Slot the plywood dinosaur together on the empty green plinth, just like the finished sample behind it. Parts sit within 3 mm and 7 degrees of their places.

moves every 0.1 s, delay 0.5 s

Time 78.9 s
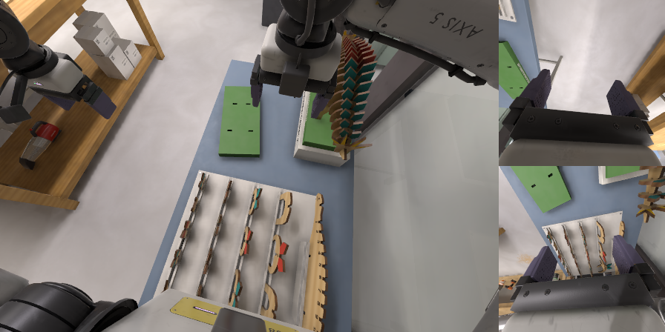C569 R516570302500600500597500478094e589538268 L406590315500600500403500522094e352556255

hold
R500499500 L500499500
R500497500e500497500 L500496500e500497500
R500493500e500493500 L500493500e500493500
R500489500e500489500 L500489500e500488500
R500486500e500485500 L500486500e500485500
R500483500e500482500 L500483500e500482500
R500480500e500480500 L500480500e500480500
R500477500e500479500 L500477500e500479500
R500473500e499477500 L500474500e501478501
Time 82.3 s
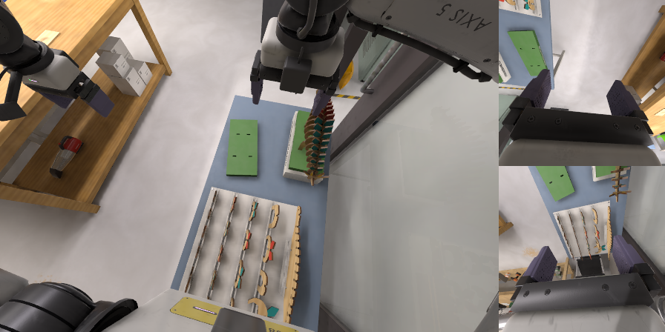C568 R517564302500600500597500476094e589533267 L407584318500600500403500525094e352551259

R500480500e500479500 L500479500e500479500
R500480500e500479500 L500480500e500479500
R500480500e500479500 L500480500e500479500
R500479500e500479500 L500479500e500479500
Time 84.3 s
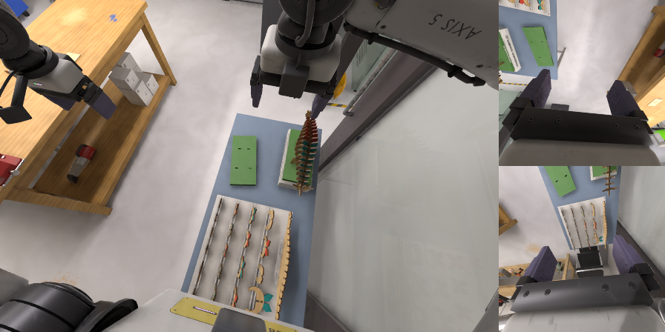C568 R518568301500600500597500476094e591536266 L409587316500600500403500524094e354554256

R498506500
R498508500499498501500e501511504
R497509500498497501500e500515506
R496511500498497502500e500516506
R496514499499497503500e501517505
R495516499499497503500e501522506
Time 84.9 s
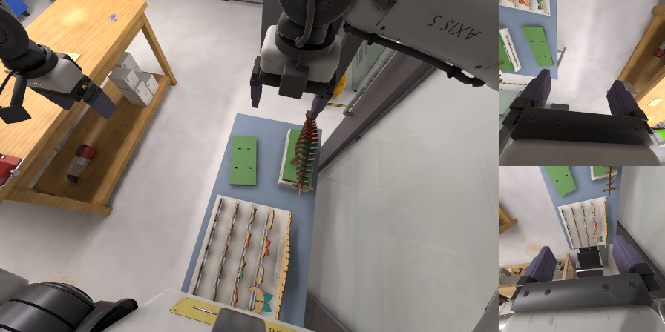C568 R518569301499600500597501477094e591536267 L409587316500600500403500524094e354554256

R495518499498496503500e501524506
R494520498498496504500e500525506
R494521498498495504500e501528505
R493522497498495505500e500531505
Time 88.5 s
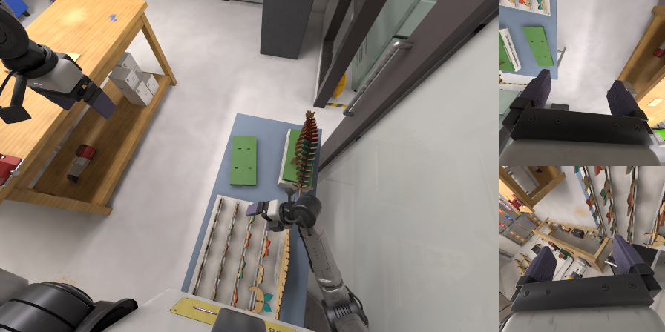C568 R510664258430571496566563458094e569661191 L409587316500600500403500524094e354554256

R515520460493506494500e489486455
R515517460493505493500e490484458
R515515460493505493500e490483460
R515513461493505494500e491482463
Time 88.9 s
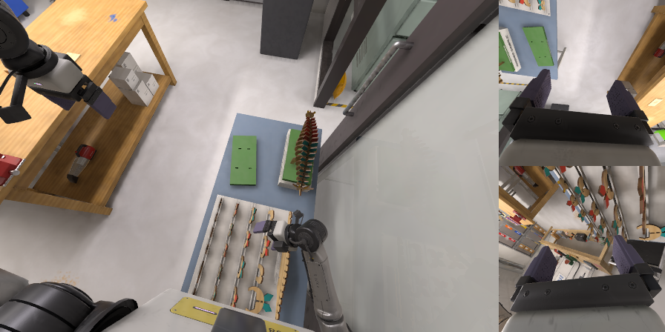C568 R517676241434575498562553442094e562659163 L409587316500600500403500524094e354554256

R515511462493504494500e491481466
R514509463493503494500e492480469
R513507465494502493500e493480472
R513506466494502494500e494481474
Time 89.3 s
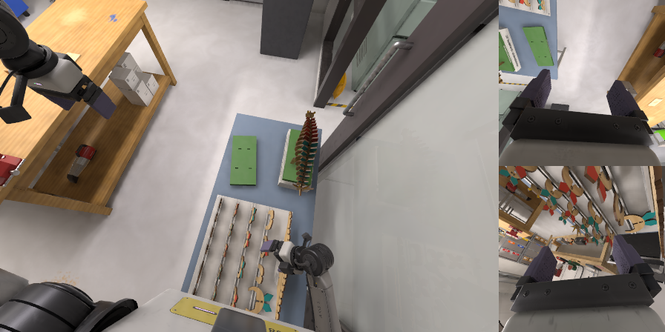C568 R523684224440580495561541432094e558652145 L409587316500600500403500524094e354554256

R512504468494502494500e494482477
R511502471494501495500e495483480
R509501474495501495500e496483483
R509501477496501496500e496485485
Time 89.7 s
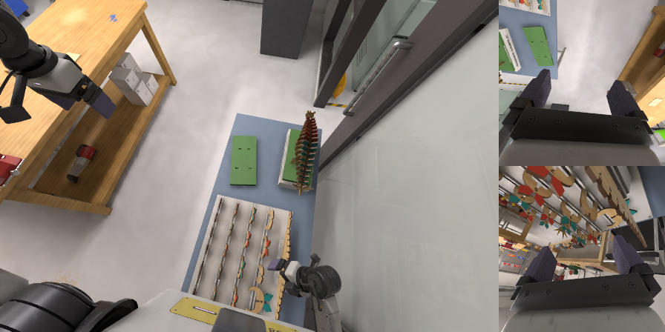C568 R529688210446584491560531426094e555646134 L409587316500600500403500524094e354554256

R508501479496501496500e497487487
R506500482496500497500e497489489
R505499486497500497500e498490492
R504499489498500498500e498493494
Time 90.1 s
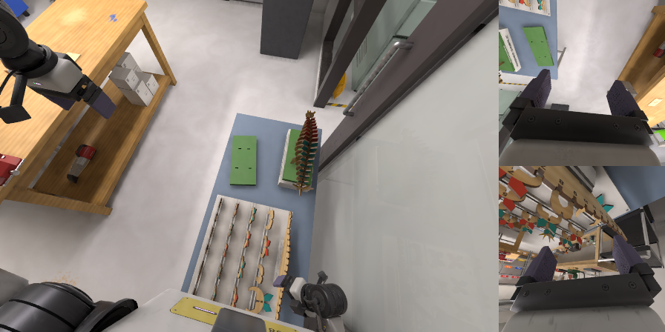C568 R534689197453587485561519423094e552638124 L409587316500600500403500524094e354554256

R503500492
R502500496499500499500
hold
R500500500
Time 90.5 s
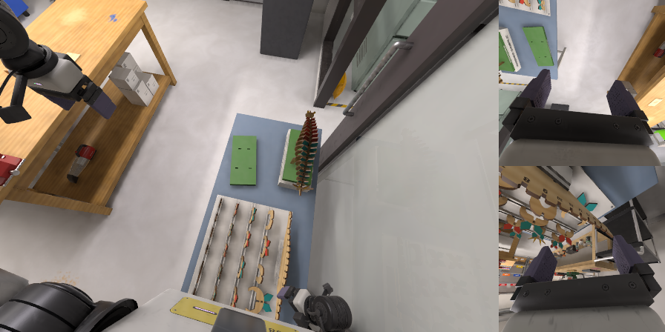C568 R537689188458588480561511421094e551631118 L409587316500600500403500524094e354554256

hold
hold
L501501499500502500500
L503502497500504500500
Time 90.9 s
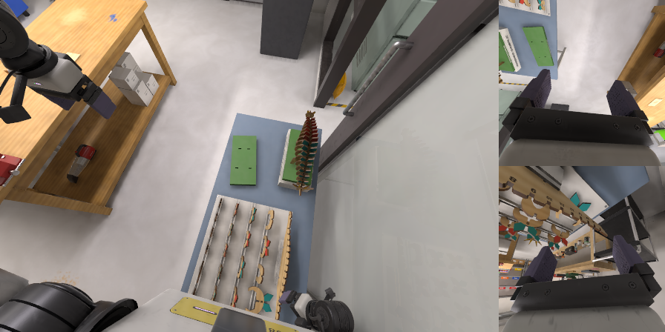C568 R538689186459589479561509421094e551629116 L409587316500600500403500524094e354554256

L505508493499508501500
L508515490499513501500
L510521488499516501500
L512525486499518501500
L512527485498519501500
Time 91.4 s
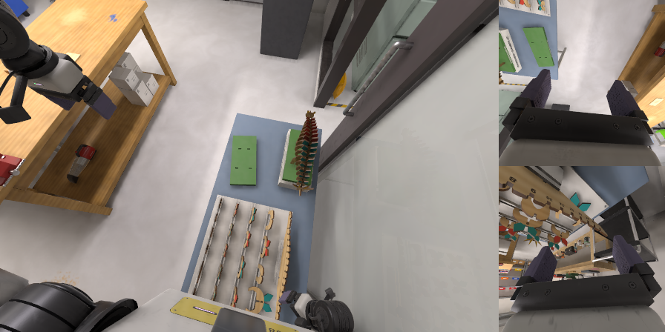C568 R538689186459589479561509421094e551629116 L409588315500600500404500526094e354554256

L512528485498519500500
L512528485498519500500
L512529485498519501500e501510505
L512529486498519501500
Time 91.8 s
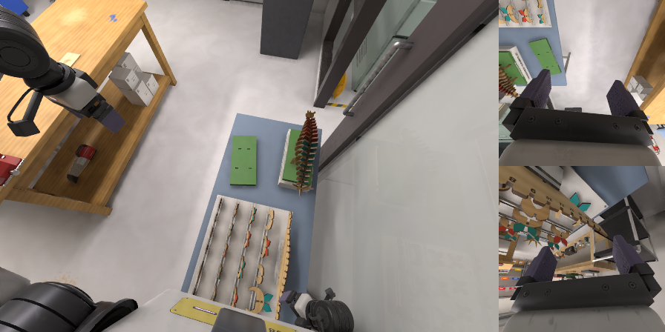C568 R538689186459589479561509421094e551629116 L413596310498600499412499547094e354556256

L512529486498519500460
L513528486498519500460
L513529485498519500460
L512529485498519500500
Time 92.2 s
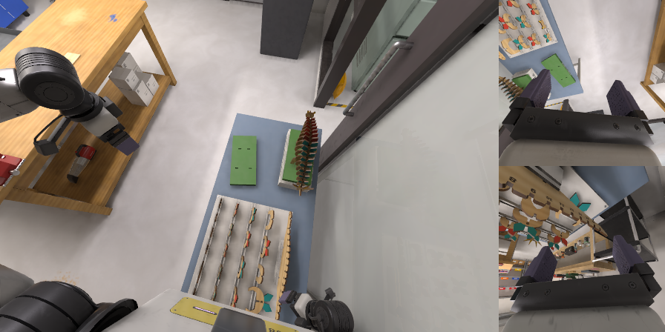C568 R538689186459589479561509421094e551629116 L418606305497600497426500567094e354558257

L512529485498519500460
L512529485497519500460
L512529485497519500460e508512514
L512529486497519500463e507516514
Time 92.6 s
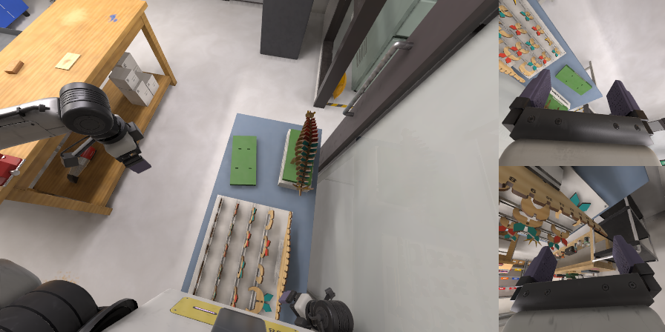C568 R538689186459589479561509421094e551630116 L423619299495600495448502585092e355561260

L513529485497519499500e511513516
L513529485498519499500e513508518
L512529486498518500500
L512529485497518500500e514515517
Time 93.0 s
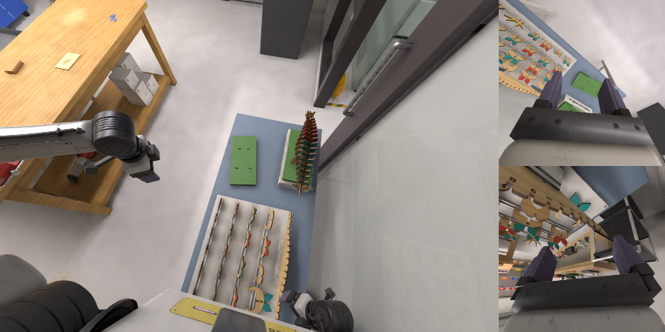C568 R538689186459589479561509421094e551630116 L429633292492599493477505597052e359564267

L512529485497519499500e515518516
L512530484497519499500e515518516
L512530485497519499500e519517518
L513530484496519499500e518519517
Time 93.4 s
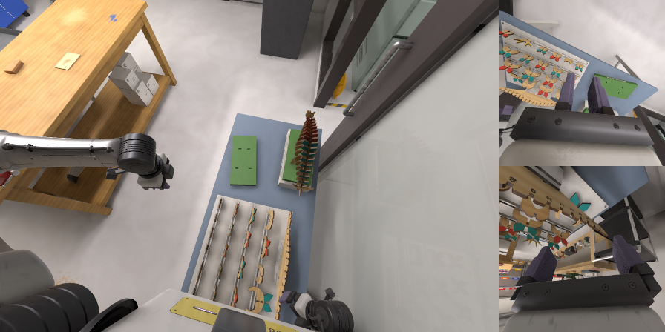C568 R538689186459589479561509421094e551630116 L434645285491599492505509599024e364568274

L513530483496519499500e518526513
L513531481496519499500e519527512
L514533480497518499500
L515535478497518499500
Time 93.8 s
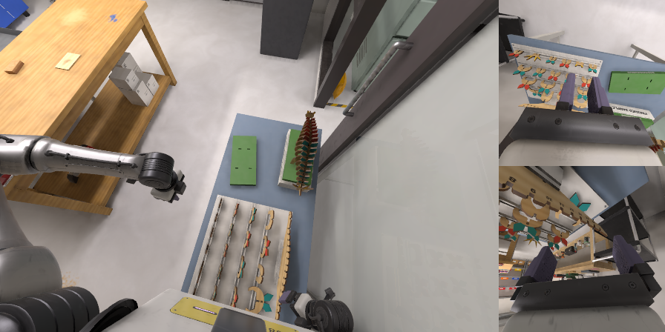C568 R538690186459589479561509421094e551630116 L439659279489599490532513594024e371576282

R500500500 L515537474497517499500e525535508
L514533471497512499500e519538500
L512526471499505499500
L508518478
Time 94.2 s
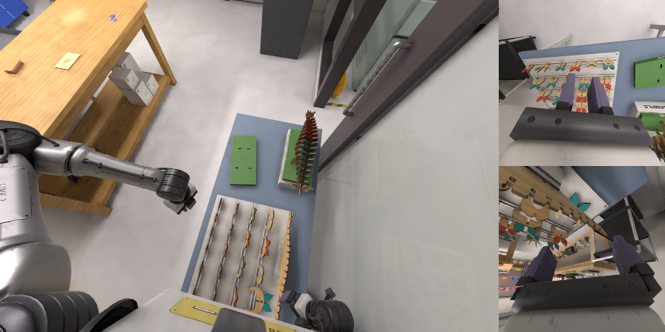C568 R538689186459589479561509421094e551629116 L445672271487598488557518580024e380587288

L504511487500500500500
L501505494
hold
hold
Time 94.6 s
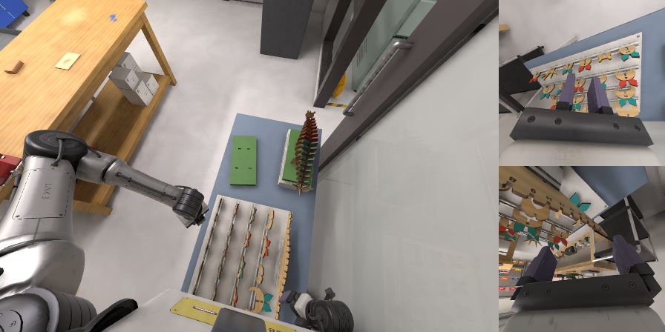C568 R538689186459589479561509421094e551629116 L451686259486598486570520568024e389602289

hold
B500500498
B500500491
B501500481
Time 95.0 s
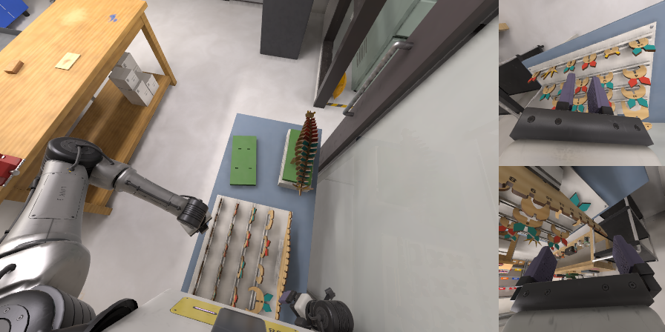C568 R538689186459589479561509421094e551629116 L452689256486598486570520568024e391605289

B501500471
B501500461
B502500452
B502500444
B503501437
B503501430
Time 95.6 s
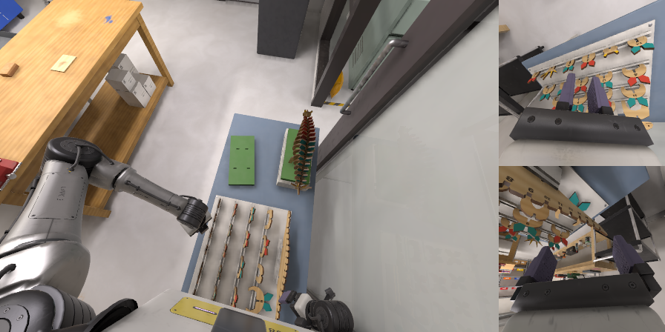C568 R538689185459589480559509420094e548629115 L453689257486598487572520567024e395605292

B503500425
B503500421
B503501419
B503502417
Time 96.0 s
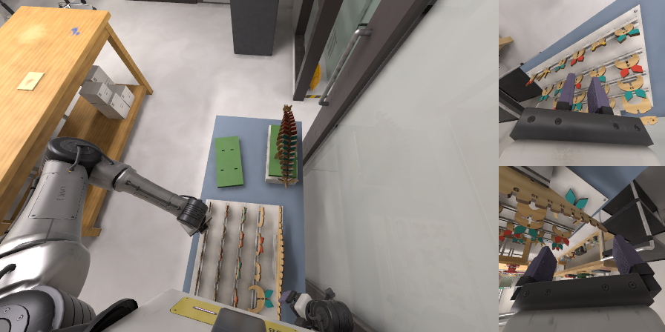C568 R535682191459589480559509420094e546622121 L450681263485598487572520566024e391598297

B503502418
B503501419
B502501421
L501500500 B502502424
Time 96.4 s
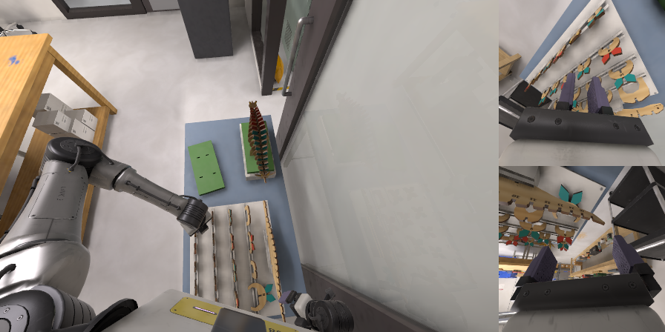C569 R534687188458589481556509418094e540627117 L452686263485598487574520564024e397603302

B502502430
B502502436
B501501443
B501501451
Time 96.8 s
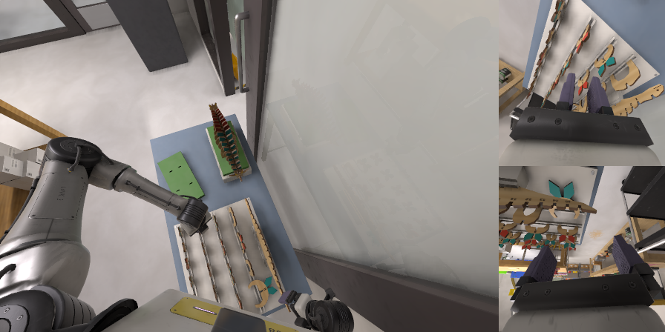C568 R538686189458589481556509418094e544627118 L457686264485598487574520564024e401602304

B501501460
B501501469
B501501479
B500500489
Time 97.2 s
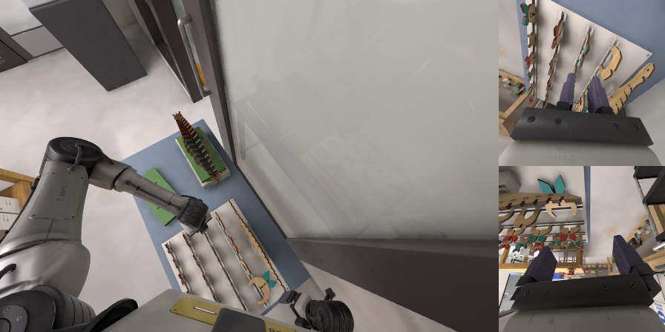C568 R537689189458589481557509419094e545629118 L454688262485598487573520565024e397605299

hold
hold
hold
hold
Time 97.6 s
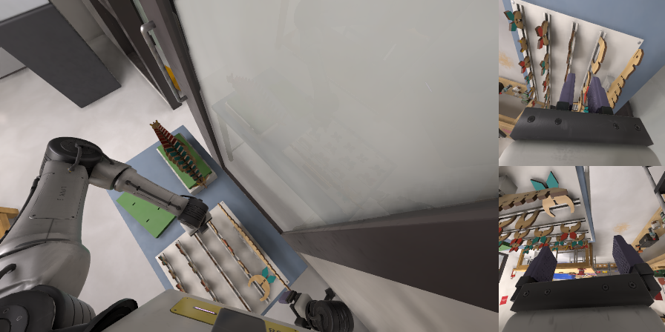C568 R537681194459589479560509420094e548622124 L452681265486598487571520567024e392597300

hold
R510500495500500498500e515495496 L502497501
R520500490499500496500e529489492 L505496503
R529499485498500494500 L511506506500501500500
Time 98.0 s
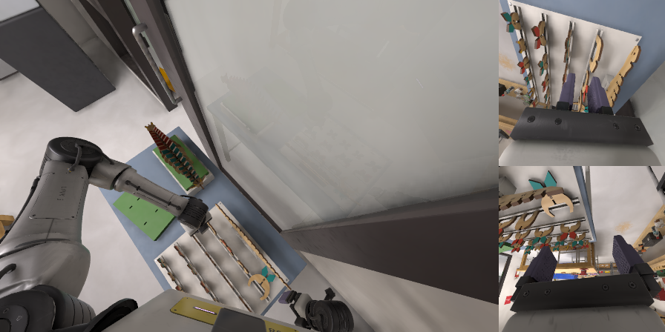C568 R541685192459589478561509422094e554625122 L455684261486598486570520569024e394601293

R533500483498500494500 L514519508500502500500
R537500480499500493500e518480488 L512532507
R541499479498500492500e516479488 L508541504
R541499478498500492500e515479489 L502540501
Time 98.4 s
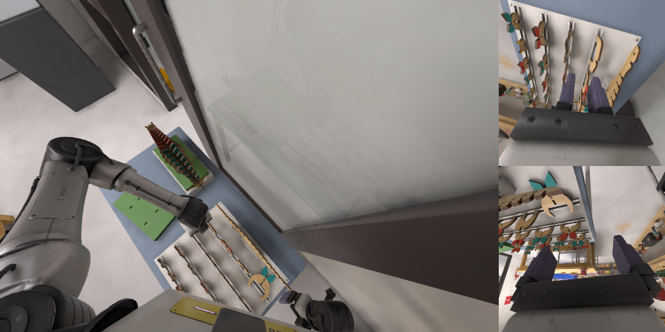C568 R542685191460589478561508422094e556624122 L455684261486598486570520569024e394600293

R542500478498500492500e515479490 L500534500
R539500479498500492500e512480491 L500523500
R536500481498500492500e509483493 L500514500
R530500485499500493500e501489495 L500506501
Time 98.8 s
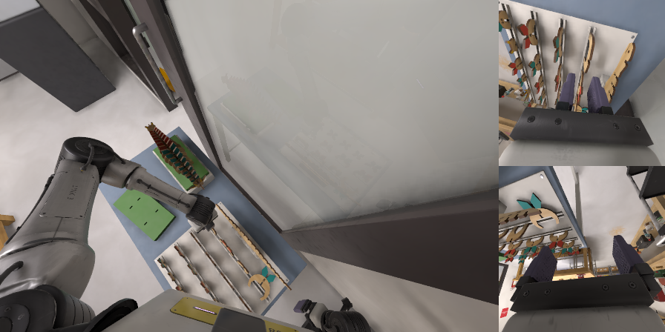C568 R558685183470592476562500421094e569615116 L460693264486598486571520568024e402607294

R524500488499500495500e491496496 L499502500
R513500493e490500498
hold
hold
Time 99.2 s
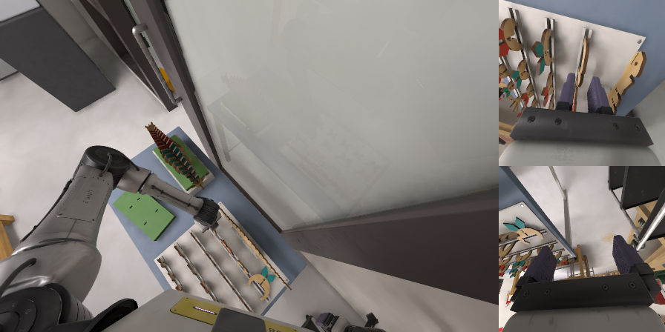C568 R573684175479594474561492421094e573608113 L460705264486598486571520568024e404612293

hold
L499504500
L498510499500501500500
L497517497
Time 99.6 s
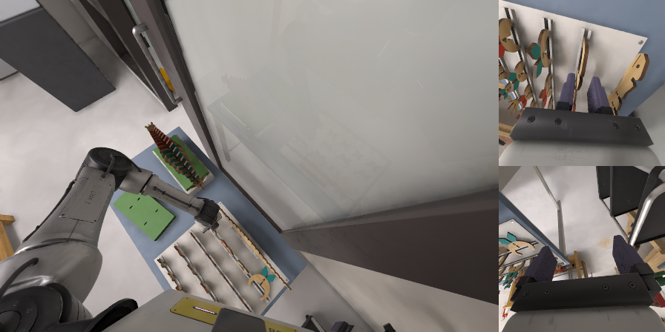C568 R583685170485595472560486422094e571606111 L460707264486598486571520568024e405613292

L496522497
L497520497
L498513498
L499506499
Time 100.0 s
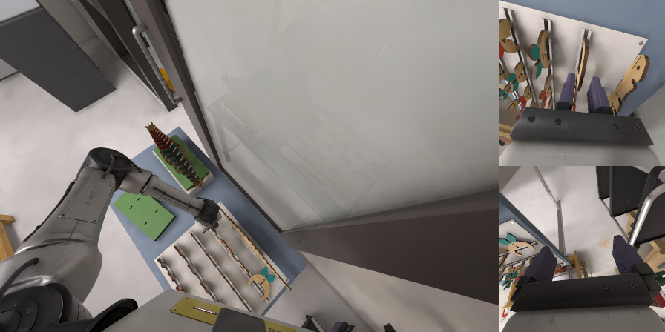C568 R583685170486595472560486422094e571606111 L460709264486598487571520567024e405614292

L499502500
hold
L500500501500500500476
hold
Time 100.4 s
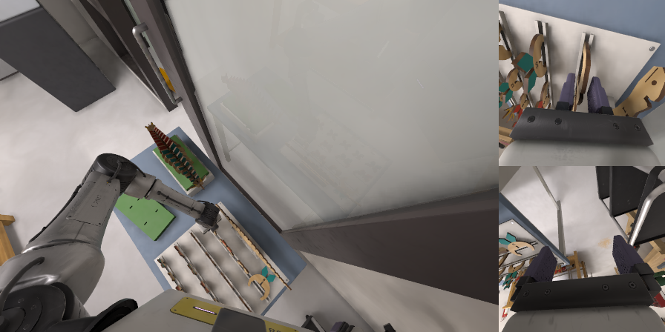C568 R583685170486595472560486422094e571606111 L458716263485598487572520567024e406617290

L500500500
hold
hold
hold
hold
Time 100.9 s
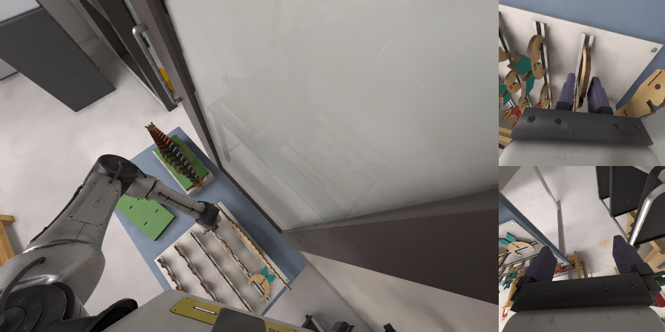C568 R583685170486595472560486422094e571606111 L458717263486598487572520567024e407618290

hold
L501494501
L501489502
L496486503501496501500
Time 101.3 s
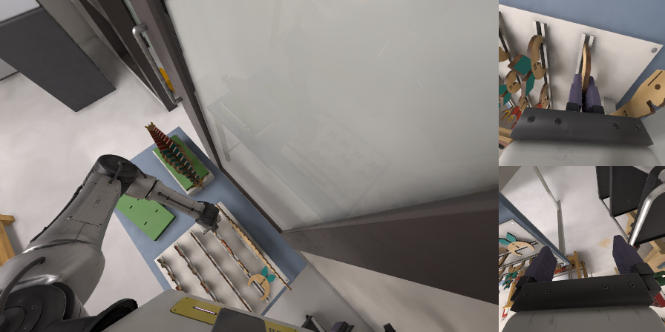C568 R583685170486595472560486422094e571606111 L458717263486598487572520567006e407618290

L491487502503492502500
L483489502505488503500
L478493503506485503500
L475495503507483503500
L474496502507482504500
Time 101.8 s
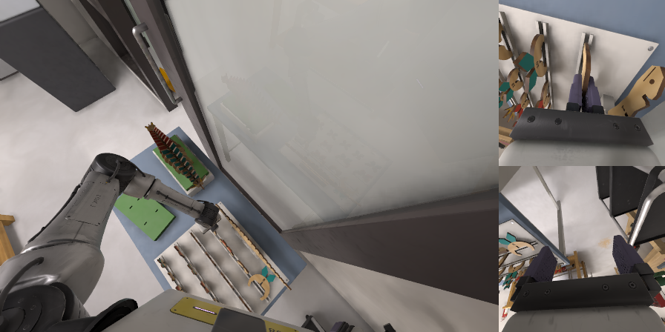C568 R583685170486595472560486422094e571606111 L458713263485598487570520569006e405616290

L474497502507482504500e479494490
L475497503507483503500
L475497503507483502500
L474497502507483502500
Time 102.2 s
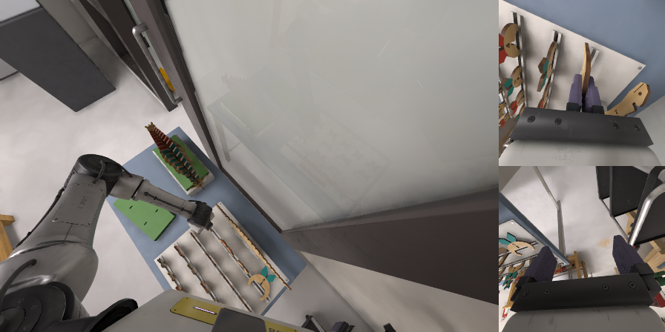C568 R583685170486595472560486422094e571606111 L449710265483598492554516583006e396614287

L474497502508483503500
L474497503508483502500
L474498502508482502500
L474498502508482501500
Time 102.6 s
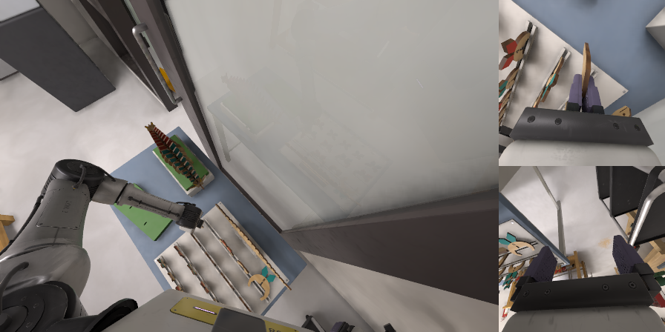C568 R583684170486595472560486422094e571605111 L439708266480598497530509595006e386611282

L475498502508483501500
L474497502508483501500
L474497502509483501500
L474498502509483501500
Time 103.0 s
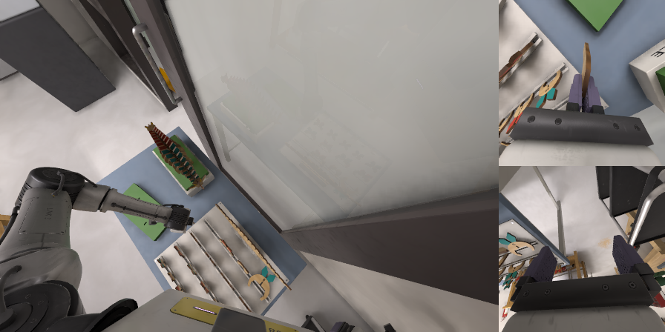C568 R583684170486595472560486422094e571605111 L427707266477597503504498600006e378608275

L475498503509483500500e487489489
L475498503509483500500e488488491
R500500500 L474497503509484500500
L474498502509484499500
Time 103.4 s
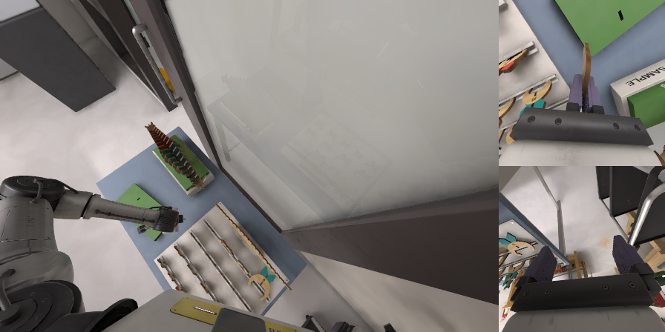C568 R583684170486595472560486422094e571605111 L418706267475596508482487598006e372605270

L474498502509483499500
L474498502509483499500
L474498502509484499500
L475499502509484498500
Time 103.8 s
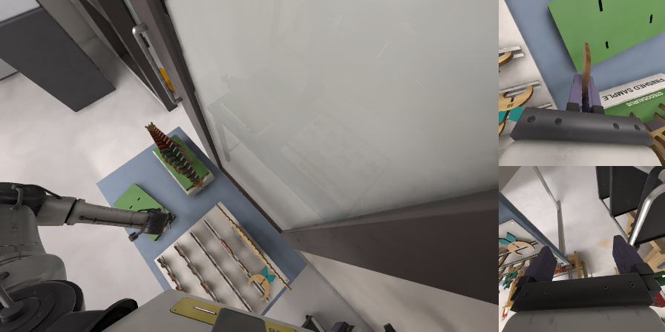C568 R583685170486595472560486422094e571606111 L406705268471595515456473586006e365600264

L478501502508486498500
L483504502507489499500
L490508501504494499500
L497511500
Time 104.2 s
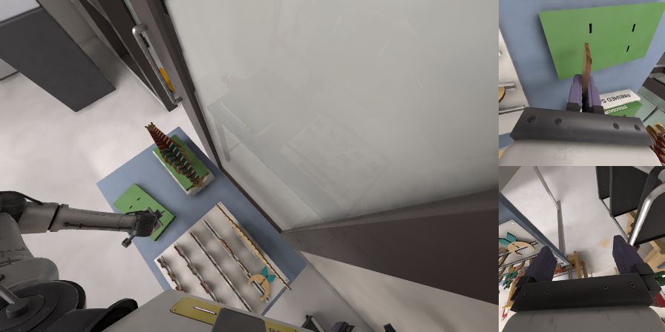C568 R583685170486595472560486422094e571605111 L394704269468593520436464568006e360596258

L500507500500500500500
hold
L500500500
hold
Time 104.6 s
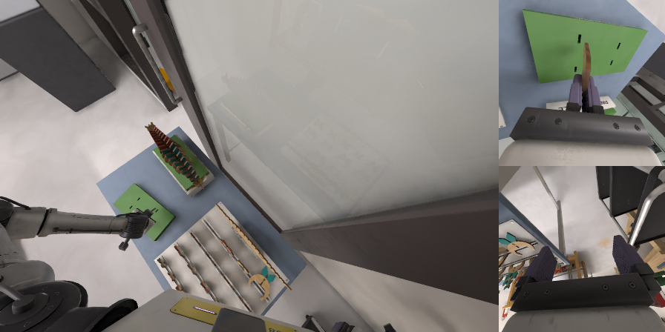C568 R583685170486595472560486422094e571605111 L387705270467591523426459554006e359594256

L501501500
L500505499500499500500
L499509498
L500510498
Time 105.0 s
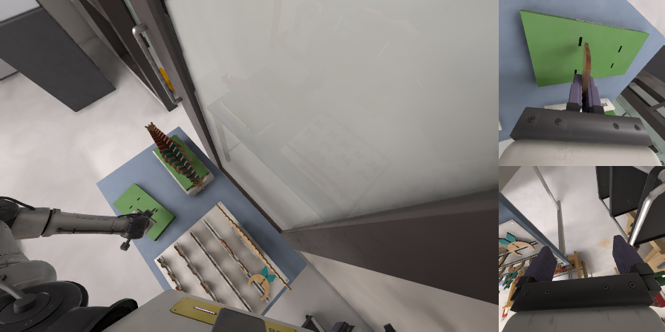C568 R583685170486595472560486422094e571605111 L387708270467591523426459553006e360596256

L499509499
L500507500
L500505500
L501503500
L500501500498500498500
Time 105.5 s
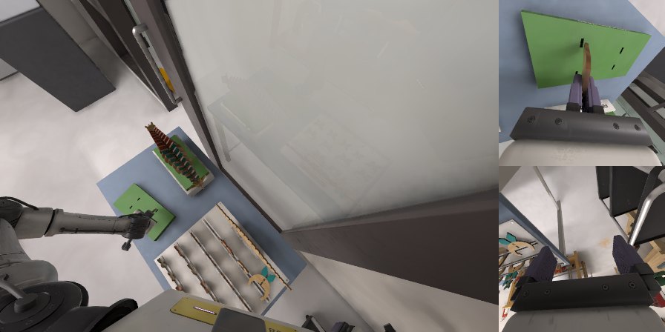C568 R583685170486595472560486422094e571605111 L387710269467591523425460552006e360597256

L499499501495499493500
L497498502492499489500
L496499502491499488500
L497499502492499488500
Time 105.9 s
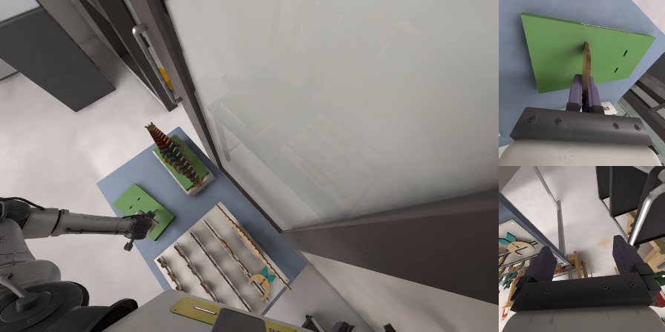C568 R583685170486595472560486422094e571605111 L387713269467591523425459552006e362600256

L498500501494501491500
L499501501496502494500
L499501500496501495500
L499501501495501494500
